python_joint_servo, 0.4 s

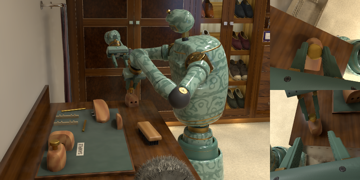R joints 93 22 -57 95 -98 92 -59, 473 45 188, -19 74 -64, 97 25 1, 50. L joints 69 56 -37 127 -116 104 -44, 435 167 98, 13 -55 -83, -97 -24 1, 28. Torso joints 238. Base. Camera 599 1671 499, -12 -96 -27, -99 12 1
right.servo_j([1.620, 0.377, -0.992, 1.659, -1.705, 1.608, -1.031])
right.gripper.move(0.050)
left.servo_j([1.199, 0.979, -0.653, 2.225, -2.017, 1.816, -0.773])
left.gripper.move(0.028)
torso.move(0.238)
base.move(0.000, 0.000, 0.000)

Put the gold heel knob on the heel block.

left.servo_j([1.190, 0.984, -0.650, 2.231, -2.016, 1.810, -0.771])
left.gripper.move(0.019)
